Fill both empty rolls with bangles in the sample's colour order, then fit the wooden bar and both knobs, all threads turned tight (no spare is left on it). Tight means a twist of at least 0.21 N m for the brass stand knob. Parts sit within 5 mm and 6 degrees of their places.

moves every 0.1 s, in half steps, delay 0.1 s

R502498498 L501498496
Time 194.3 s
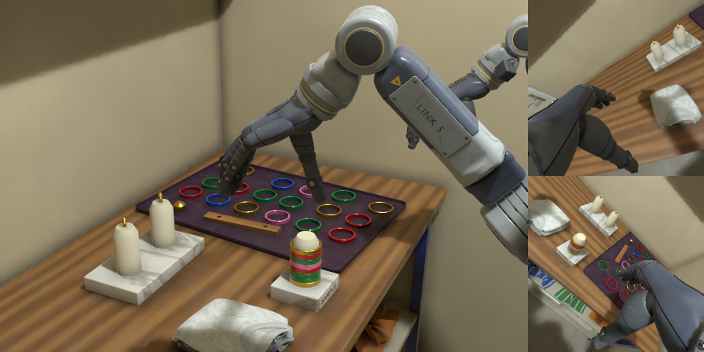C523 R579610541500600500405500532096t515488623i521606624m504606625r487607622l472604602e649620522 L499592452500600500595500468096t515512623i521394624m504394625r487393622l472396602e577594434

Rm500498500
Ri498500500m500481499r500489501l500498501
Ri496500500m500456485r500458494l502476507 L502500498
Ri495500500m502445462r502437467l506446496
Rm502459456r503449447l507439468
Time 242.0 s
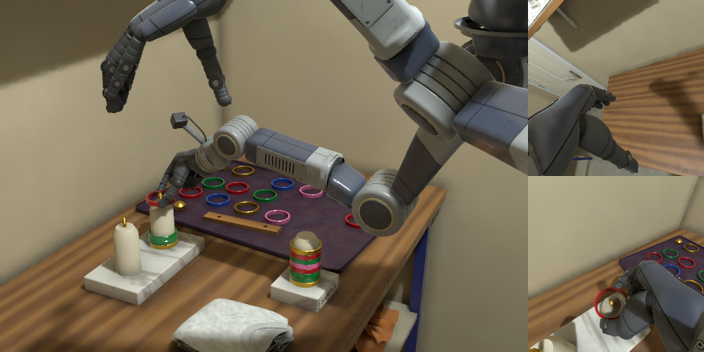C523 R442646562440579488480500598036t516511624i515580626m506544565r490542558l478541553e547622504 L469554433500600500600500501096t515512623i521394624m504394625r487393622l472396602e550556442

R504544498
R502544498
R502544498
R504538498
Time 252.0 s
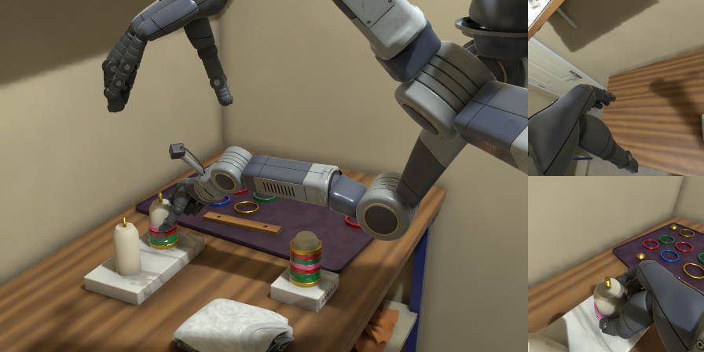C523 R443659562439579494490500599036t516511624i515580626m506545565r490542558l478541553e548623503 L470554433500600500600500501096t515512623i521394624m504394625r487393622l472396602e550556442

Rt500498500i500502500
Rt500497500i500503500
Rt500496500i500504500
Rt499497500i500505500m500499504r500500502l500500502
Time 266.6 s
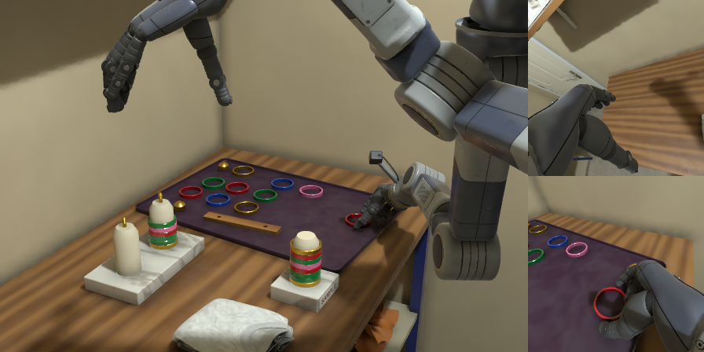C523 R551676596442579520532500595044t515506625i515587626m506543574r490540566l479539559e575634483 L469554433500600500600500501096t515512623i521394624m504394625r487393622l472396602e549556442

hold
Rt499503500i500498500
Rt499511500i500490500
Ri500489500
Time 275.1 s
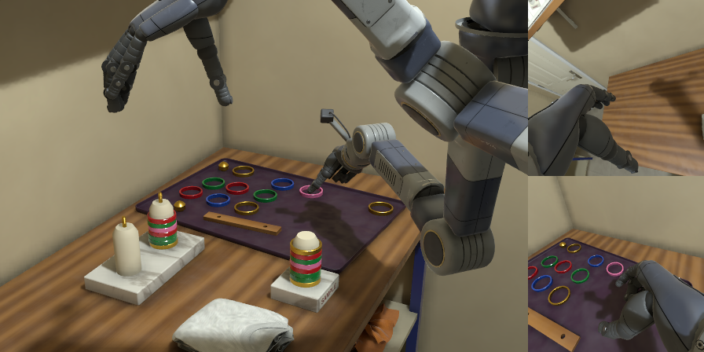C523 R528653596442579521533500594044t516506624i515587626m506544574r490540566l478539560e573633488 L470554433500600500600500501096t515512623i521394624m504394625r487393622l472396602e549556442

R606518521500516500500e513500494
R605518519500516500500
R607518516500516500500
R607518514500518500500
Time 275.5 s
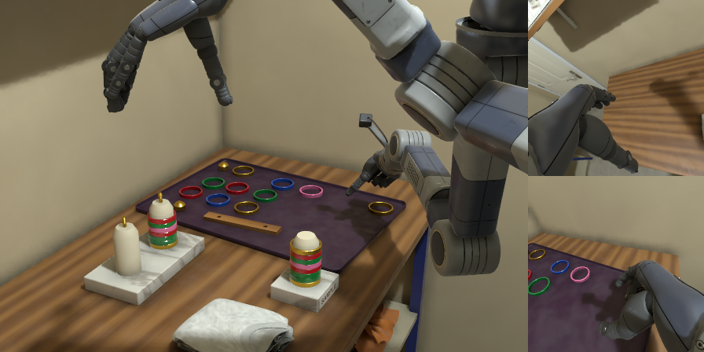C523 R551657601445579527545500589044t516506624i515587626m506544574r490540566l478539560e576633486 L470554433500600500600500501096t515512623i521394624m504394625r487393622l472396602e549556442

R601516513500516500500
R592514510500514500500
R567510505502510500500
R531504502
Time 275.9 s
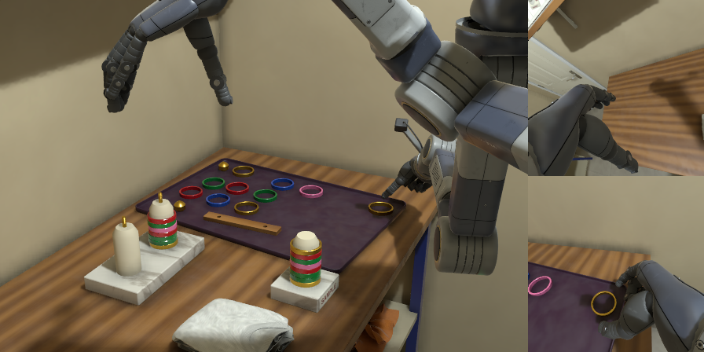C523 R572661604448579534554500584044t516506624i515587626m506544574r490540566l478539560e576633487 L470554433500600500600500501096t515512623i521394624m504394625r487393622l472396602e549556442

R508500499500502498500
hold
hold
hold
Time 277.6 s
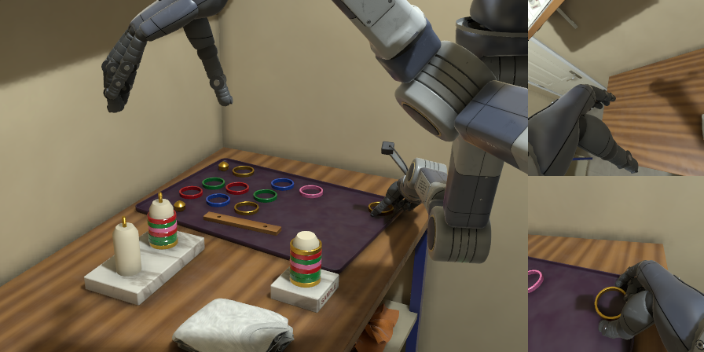C523 R566677612449579534555500583039t516509625i515584626m506544574r490540566l478539560e575632494 L470554433500600500600500501096t515512623i521394624m504394625r487393622l472396602e549556442

Rt500502500i501498500m500500499r500500499l501500499
Rt500504499i501495499m500500497r500500497l501500497
hold
Rt499506499i500493499m500500497r500500497l501500497
Rt499507500i500493500m500500497r500500497l501500497
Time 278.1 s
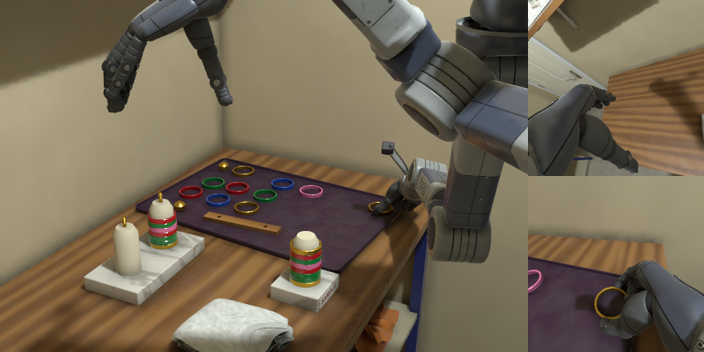C523 R566677612449579534556500583036t516511624i516581625m506544572r490540563l479539557e575632494 L470554433500600500600500501096t515512623i521394624m504394625r487393622l472396602e549556442

hold
Rt499508500m500500497r500500497l500501498
hold
R502498498m500500497r500501498l500501499
R502494498
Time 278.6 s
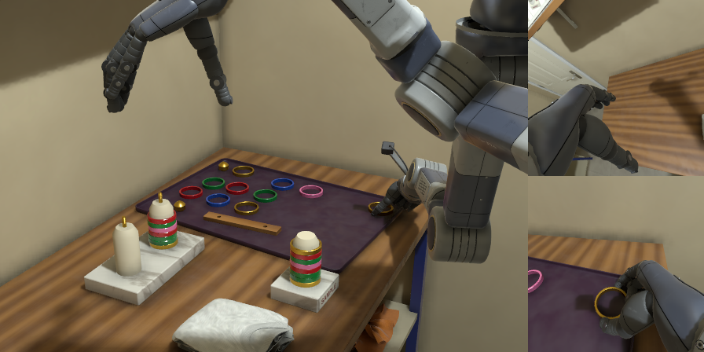C523 R566677612449579534556500583036t516512624i515581626m506544568r490540560l479540554e575632494 L470554433500600500600500501096t515512623i521394624m504394625r487393622l472396602e549556442

R502490500
R500484498
R495476495t501507499i500492499r500501499l500501499
R488468487500498500500
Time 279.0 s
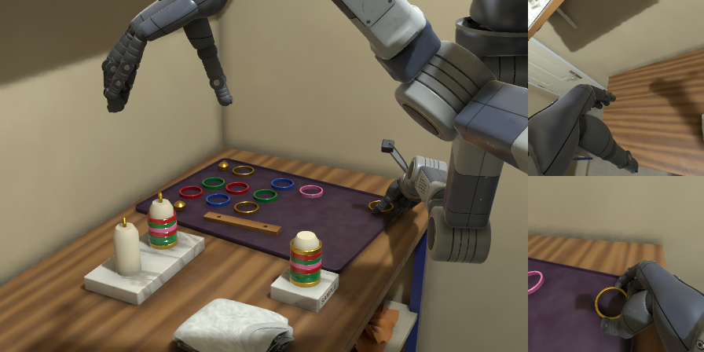C523 R566675612449579534556500583035t515512624i515581626m506544566r490541559l479540554e575632493 L470554433500600500600500501096t515512623i521394624m504394625r487393622l472396602e549556442

R468464474500494500500
R448460460500488500500
R433464446500484500500
R424468439500484500500
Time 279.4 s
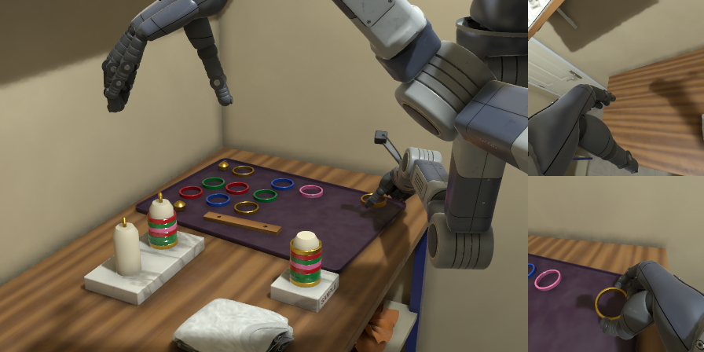C523 R559668606447579532552500586036t515511624i514581625m506544566r490542558l478541553e575633489 L470554433500600500600500501096t515512623i521394624m504394625r487393622l472396602e549556442

R419470438500484502500
R419470438500482502500
R418470440500482500500
R416470444500482500500
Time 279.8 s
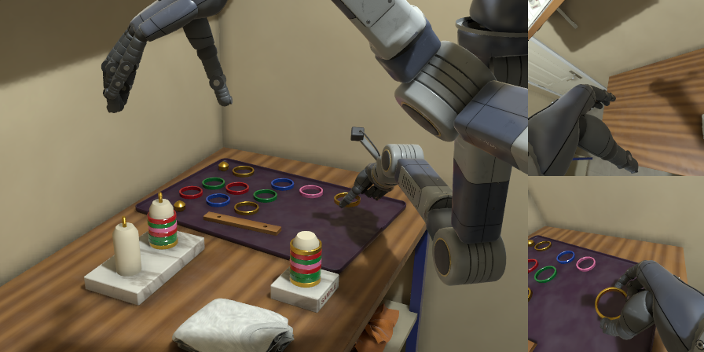C523 R541661593444579525540500591036t515511624i514581625m506544566r490542558l478541553e576634479 L469554433500600500600500501096t515512623i521394624m504394625r487393622l472396602e549556442

R413470449500482502500
R411470453500482502500
R408470458500482500500
R406468460500482500500
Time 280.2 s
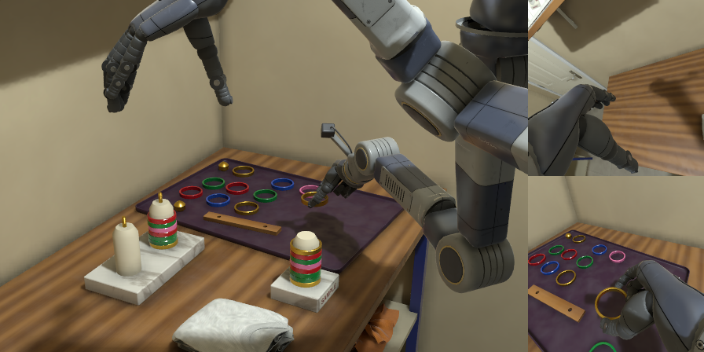C523 R521655581441579518528500596036t515511624i514581625m506544566r490542558l478541553e577634477 L470554433500600500600500501096t515512623i521394624m504394625r487393622l472396602e550556442

R405470464500482500500
R405470466500482500500
R403468468500482500500
R404468472500484500500e470492550
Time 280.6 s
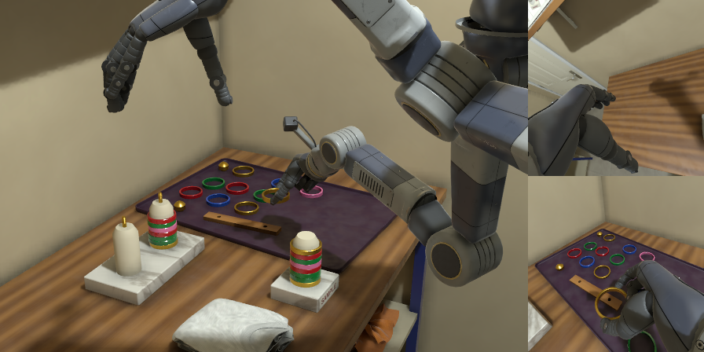C523 R499649573439579509515500599036t515511624i514581625m506544566r490542558l478541553e574634483 L470554433500600500600500501096t515512623i521394624m504394625r487393622l472396602e550556442

R402470474498484502500e467488555
R404470476500484502500
R402468476500482500500
R402468478500482500500
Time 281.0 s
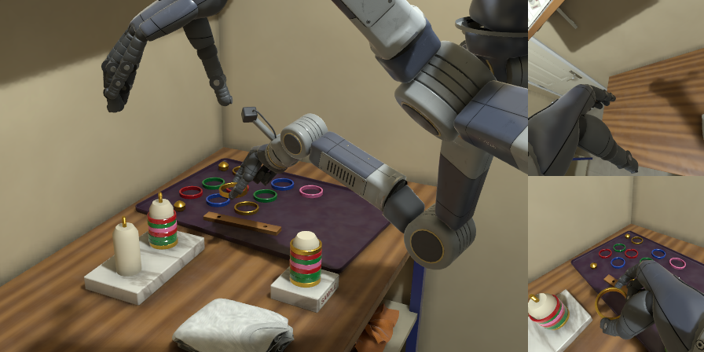C523 R477642567438579502502500600036t515511624i514581625m506544566r490542558l478541553e566631494 L470554433500600500600500501096t515512623i521394624m504394625r487393622l472396602e550556442

R409470482500484502500
R423476484500488502500
R458484489500492500500
hold
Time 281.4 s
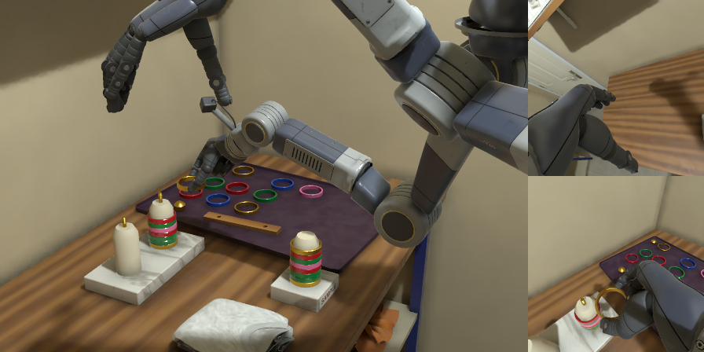C523 R456637563439579494491500600036t515511624i514581625m506544566r490542558l478541553e555626503 L469554433500600500600500501096t515512623i521394624m504394625r487393622l472396602e550556442

R504496498
hold
R498498498
R471504496
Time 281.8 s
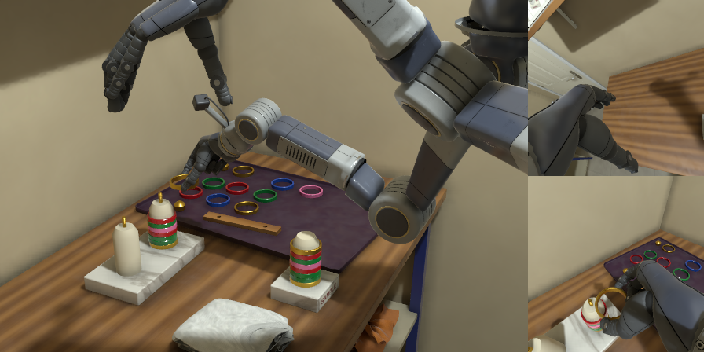C523 R455636563439579493489500599036t515511624i514581625m506544566r490542558l478541553e554625504 L470554433500600500600500501096t515512623i521394624m504394625r487393622l472396602e550556442

R447510493
R447524493
R461538495
R479544495
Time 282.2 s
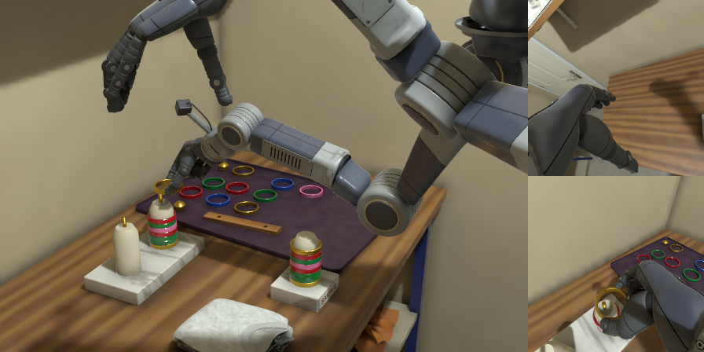C523 R445639562439579493489500599036t515511624i514581625m506544566r490542558l478541553e548622506 L469554433500600500600500501096t515512623i521394624m504394625r487393622l472396602e550556442

R494542497
R502538498502502502500
R504532498e506504501
R504520498
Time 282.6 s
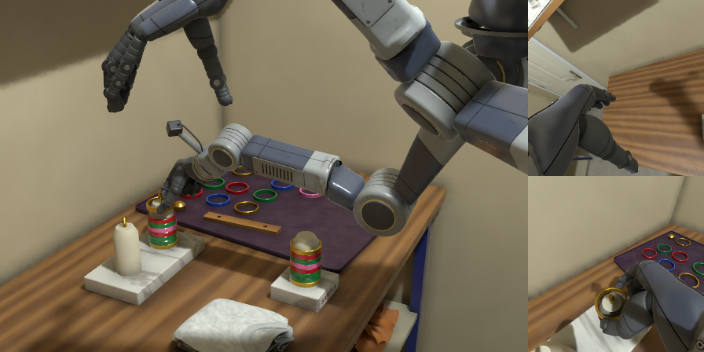C523 R442649562439579494490500599036t515511624i514581625m506544566r490542558l478541553e547622504 L470554433500600500600500501096t515512623i521394624m504394625r487393622l472396602e550556442

hold
hold
hold
hold
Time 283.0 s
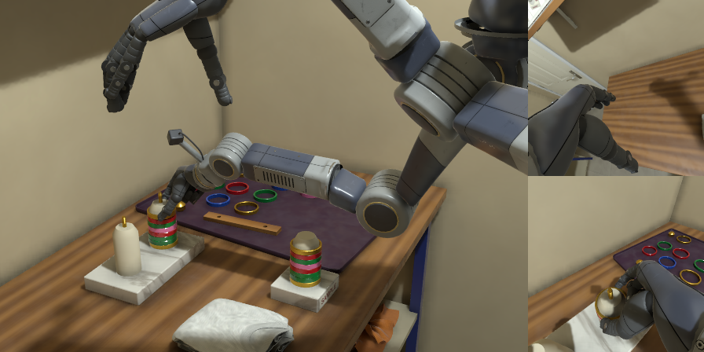C523 R442652562438579494490499599036t515511624i514581625m506544566r490542558l478541553e548623505 L470554433500600500600500501096t515512623i521394624m504394625r487393622l472396602e550556442

Rt501505500i501495500
Rt500502500i500498500
Rt500499500i500501500
Rt500498500i500502500
Rt500497500i500503500
Rt500496500i500504500
Ri500504500m500500504r500499503l500498502
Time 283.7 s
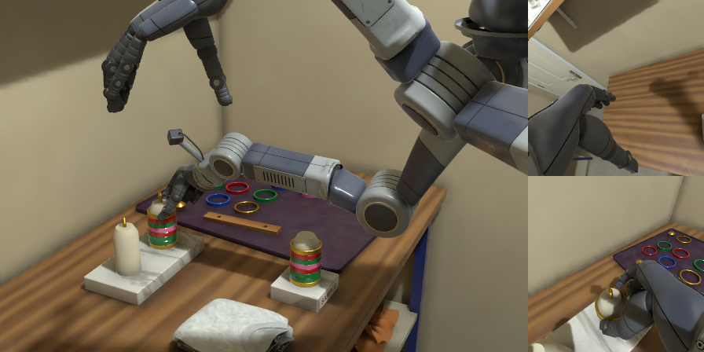C523 R442652562439579494490499599039t515509624i515583625m506544566r490542558l478541553e548623505 L470554433500600500600500501096t515512623i521394624m504394625r487393622l472396602e550556442

Rm500500506r500498503l500499504
Rm500500506r500499506
Rm500500504l500500503
R504496498m500500503
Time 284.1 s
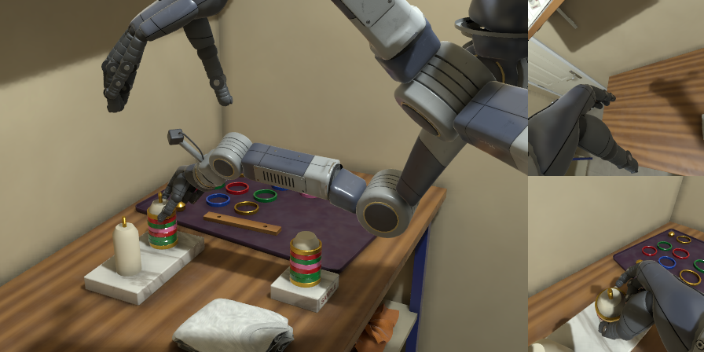C523 R442652562438579494490499599044t515506624i515587625m506543571r490540562l478540556e548623505 L470554433500600500600500501096t515512623i521394624m504394625r487393622l472396602e550556442

R516486500r500500502l500500502
R533472502
R551450505
R562438512500504500500l501499501
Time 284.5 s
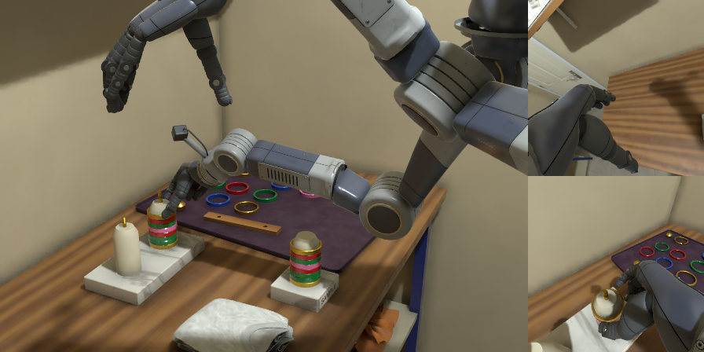C523 R446649562438579494490499599044t515506624i515587625m506543574r490540565l478540558e550624504 L469554433500600500600500501096t515512623i521394624m504394625r487393622l472396602e550556442

R563454538500508500500
R557482567498510500500
R547512585498510500500
R542530589500510500500
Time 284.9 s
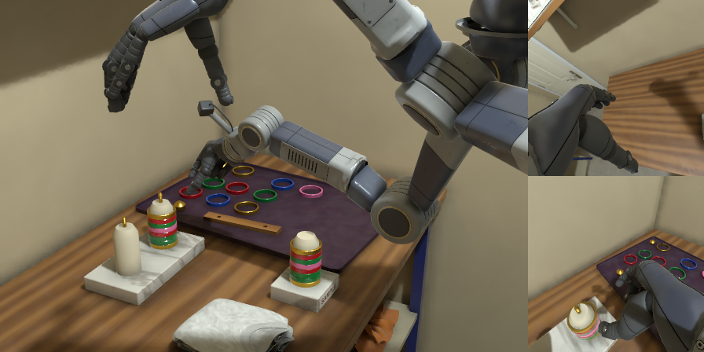C523 R459640571438579497495500600044t515506624i515587625m506543574r490540566l479539559e555625505 L470554433500600500600500501096t515512623i521394624m504394625r487393622l472396602e550556442

R547538585502510500500
R557538579500512500500
R568538570500512502500e520496518
R577538563502512502500
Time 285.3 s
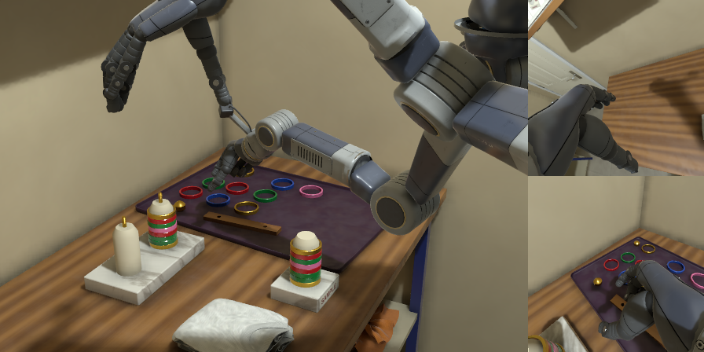C523 R469649591438579502503500600044t515506624i515587625m506543574r490540566l479539559e556624509 L469554433500600500600500501096t515512623i521394624m504394625r487393622l472396602e550556442

R582540558502512500500
R581538552500512500500
R578534544500510500500
R569528535500508500500
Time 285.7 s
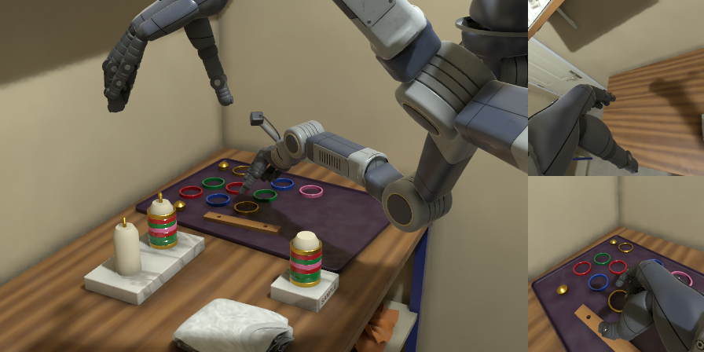C523 R486658604438578507512500599044t515506624i515587625m506543574r490540566l479539559e562624511 L470554433500600500600500501096t515512623i521394624m504394625r487393622l472396602e550556442

R541516519500506500500
R515504504
hold
hold
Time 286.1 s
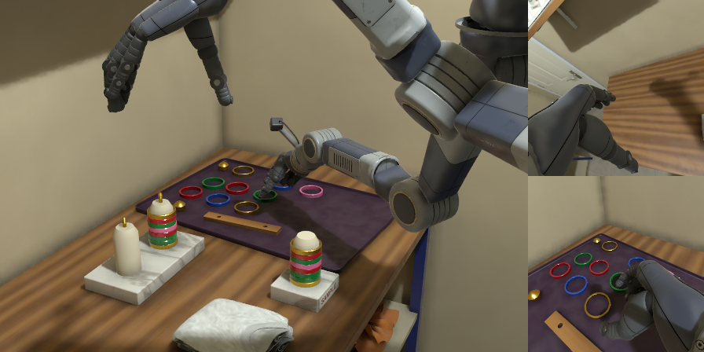C523 R495662610439578510516500599044t515506624i515587625m506543574r490540566l479539559e564625511 L470554433500600500600500501096t515512623i521394624m504394625r487393622l472396602e550556442

hold
R481522507
R462546517
R460552517500500498500
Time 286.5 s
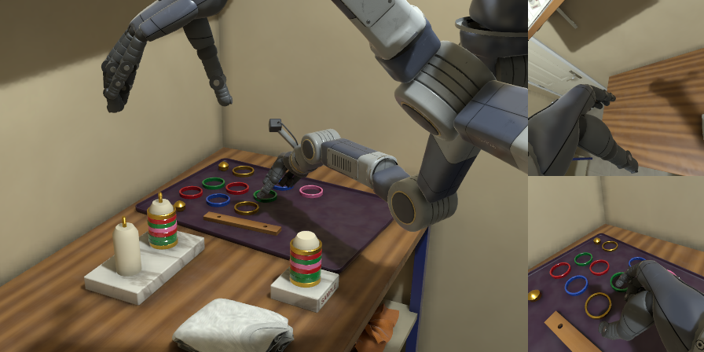C523 R493664610439578510516500599044t515506624i515587625m506543574r490540566l479539559e563624512 L470554433500600500600500501096t515512623i521394624m504394625r487393622l472396602e550556442

R467546512
R479536507
R490524501
R498510498
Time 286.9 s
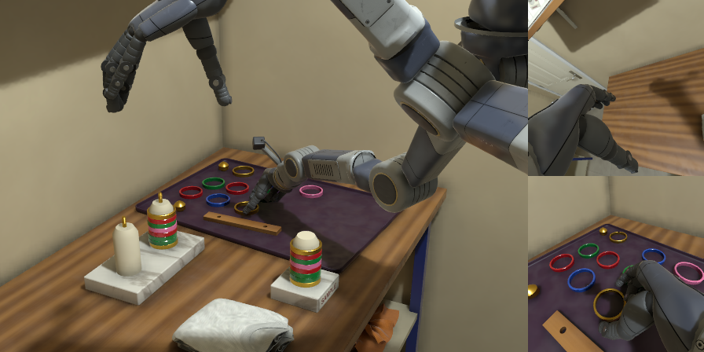C523 R486675614439579509515500599044t515506624i515587625m506543574r490540566l479539559e556618519 L469554433500600500600500501096t515512623i521394624m504394625r487393622l472396602e550556442

R502500498
hold
Rt500505500i501496500
Rt499513500i500488500
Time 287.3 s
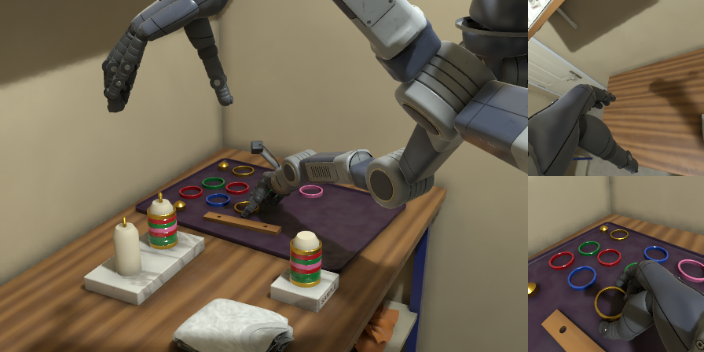C523 R485677614439579510515500599044t515506624i515587625m506543574r490540566l479539559e555617519 L470554433500600500600500501096t515512623i521394624m504394625r487393622l472396602e550556442

Ri500488500
Rt499503500i500497500
Rt500505500i501495500m500500497r500500498l500500498
Rr500500497
Rt500506500i501493500m500500497l501500497
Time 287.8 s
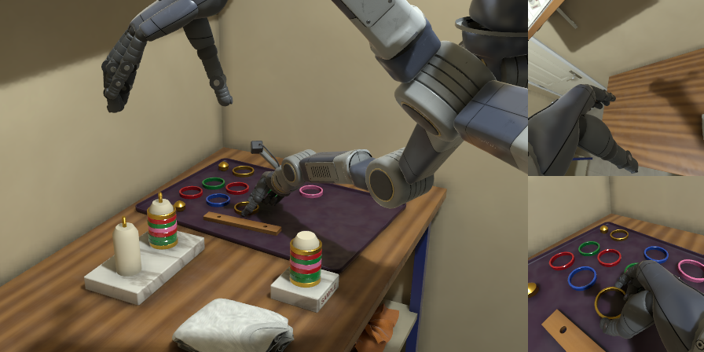C523 R485677614439579510516500599036t516511624i515582626m506544573r490540565l479539559e555617519 L470554433500600500600500501096t515512623i521394624m504394625r487393622l472396602e550556442

Rt499507499m500500497r500500497
Ri500493499m500500497r500500497l501500498
Rm500500497l500500498
hold
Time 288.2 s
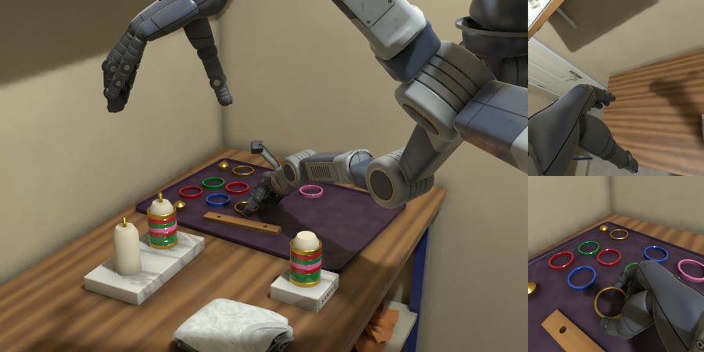C523 R485677614439579510516500599036t516512624i515581625m506544569r491540561l479539555e555617519 L470554433500600500600500501096t515512623i521394624m504394625r487393622l472396602e550556442

Rt500507500m500500497r499501498l500501498
R502496498
R502494498
R502488498
R502482498m500501500r500502499l500501499
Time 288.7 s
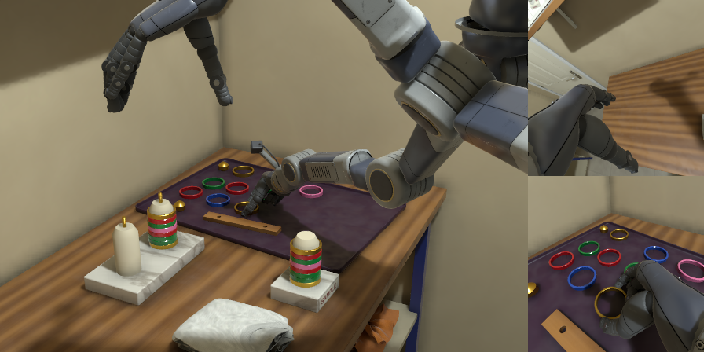C523 R485676614440579509516500599036t515512624i515581625m506544565r490540559l479540553e555617519 L470554433500600500600500501096t515512623i521394624m504394625r487393622l472396602e550556442

R499472492
R494464483500498500500
R481452462500492500500
R468444444500488500500e515522474
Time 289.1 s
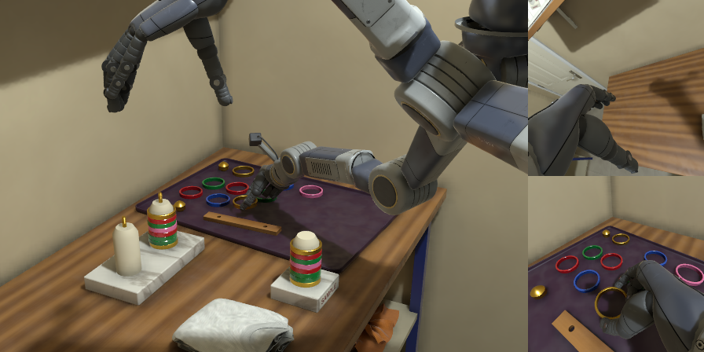C523 R484670611440579509514500599036t515512624i515581625m506545565r490542558l478541552e556619517 L470554433500600500600500501096t515512623i521394624m504394625r487393622l472396602e550556442

R460444427500486502500e512522470
R455446417500486502500e506518469
R450448412500486500500
R450448412500484500500
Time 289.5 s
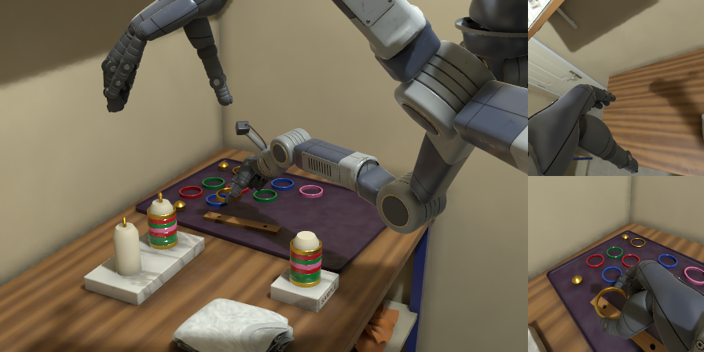C523 R474658595439579503504500600036t515512624i515581625m506545565r490542558l478541552e559624510 L470554433500600500600500501096t515512623i521394624m504394625r487393622l472396602e550556442

R452448413500484500500
R453448415500484500500
R452448413500484500500
R450448414498484500500
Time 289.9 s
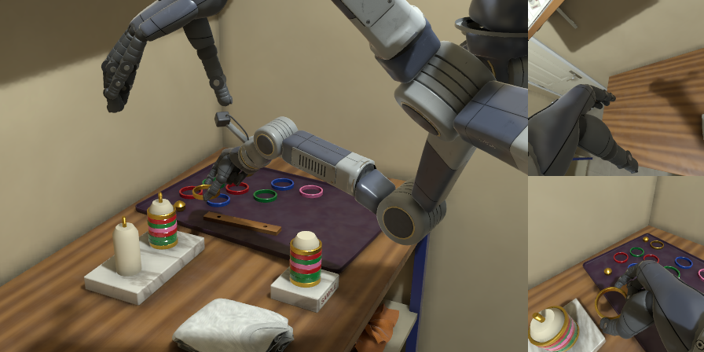C523 R463647576439579496493499600036t515512624i515581625m506545565r490542558l478541552e558626504 L469554433500600500600500501096t515512623i521394624m504394625r487393622l472396602e550556442

R450452414498486500500
R450456412500486502500e484496500
R450468408500484500500
R447480406500484500500
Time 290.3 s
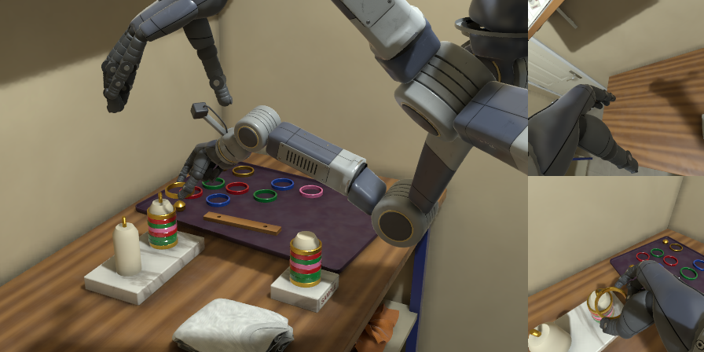C523 R452638556439579489482500598036t515512624i515581625m506545565r490542558l478541552e555626503 L469554433500600500600500501096t515512623i521394624m504394625r487393622l472396602e550556442

R450490412500486500500
R460496425500488500500
R478498456
hold
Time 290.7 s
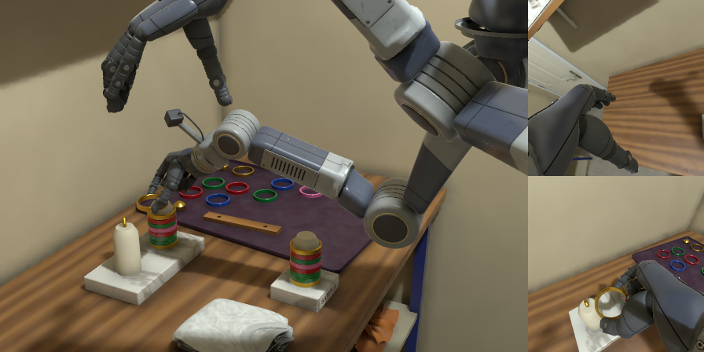C523 R442636538441579483472500596036t515512624i515581625m506545565r490542558l478541552e551625501 L469554433500600500600500501096t515512623i521394624m504394625r487393622l472396602e550556442

hold
hold
R472502489
R443510483
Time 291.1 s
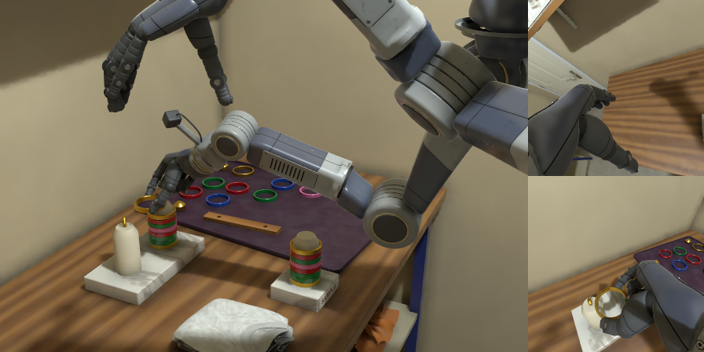C523 R441637538441579483473500596036t515512624i515581625m506545565r490542558l478541552e550625500 L470554433500600500600500501096t515512623i521394624m504394625r487393622l472396602e550556442

R443526483
R460540487500500502500
R481546492
R498546498
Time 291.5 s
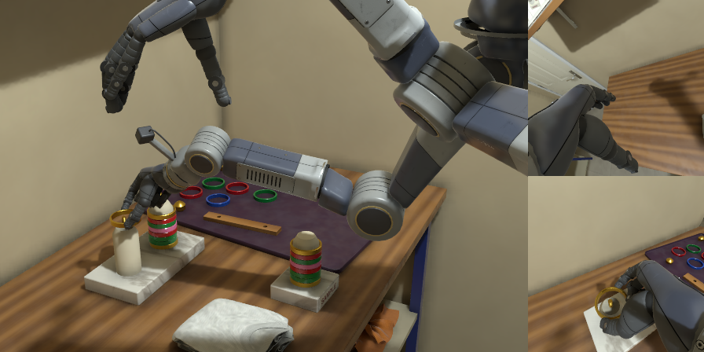C523 R429644535441579483472500596036t515512624i515581625m506545565r490542558l478541552e543622501 L469554433500600500600500501096t515512623i521394624m504394625r487393622l472396602e550556442

R504548498
R504548498e504500501
R502548498500500500500
R502548498
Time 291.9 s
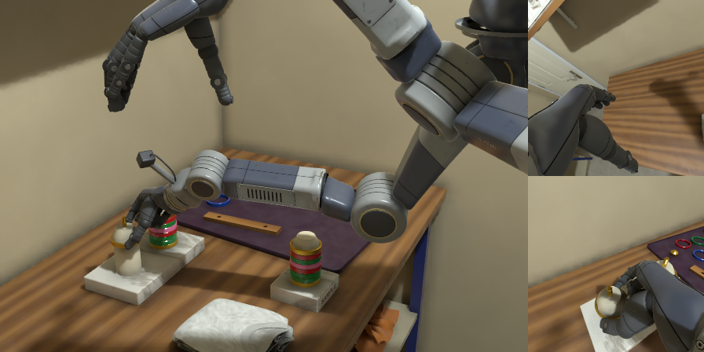C523 R429655535441579483472500596036t515512624i515581625m506545565r490542558l478541552e544622500 L470554433500600500600500501096t515512623i521394624m504394625r487393622l472396602e550556442

R501548496
R504546498
R504540499
R502534500
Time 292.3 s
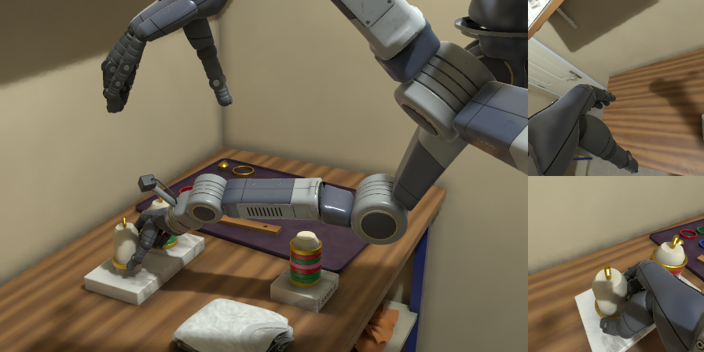C523 R429666535441579483472500596036t515512624i515581625m506545565r490542558l478541552e544623499 L469554433500600500600500501096t515512623i521394624m504394625r487393622l472396602e550556442

R502518498
hold
hold
Rt501505500i500495500
Rt500502500i500498500
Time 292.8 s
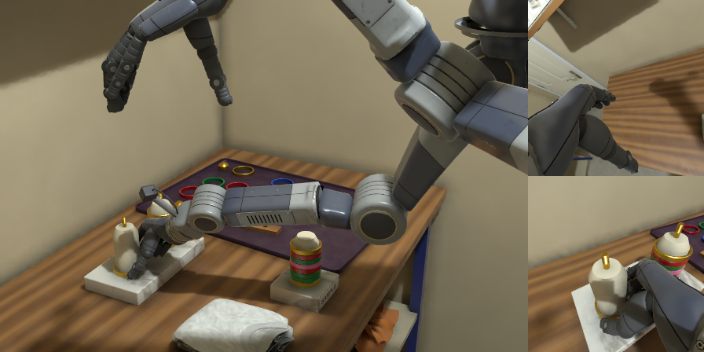C523 R429670535441579483472500596036t515512624i515581625m506545565r490542558l478541552e544623499 L470554433500600500600500501096t515512623i521394624m504394625r487393622l472396602e550556442

Rt500499500i500501500
Rt500498500i500502500
Rt500497500i500503500
Rt500496500i500504500
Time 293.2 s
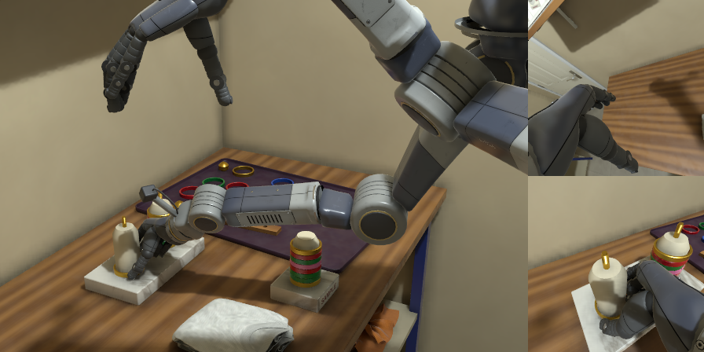C523 R429670535441579483472500596039t515510624i515583625m506545565r490542558l478541552e544623499 L470554433500600500600500501096t515512623i521394624m504394625r487393622l472396602e550556442

Ri500504500m500499504r500498503l500498502
Rm500500506r500499505l501498503
R504496499m500500506l501498503
R516484502m500500505r500500503l500500505
R533470508r500500502l500500503
